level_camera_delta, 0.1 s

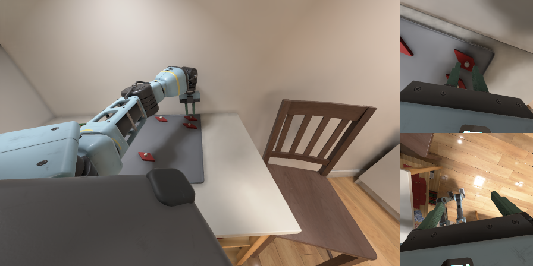R 349 152 -191, 0 100 0, 54 0 -84, 110. L -56 377 697, 0 100 0, 99 0 13, 27. Base. Head 57 37. Camera 427, 0 60 80, 100 0 0

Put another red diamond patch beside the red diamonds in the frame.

R500500500 L502502501500501500500
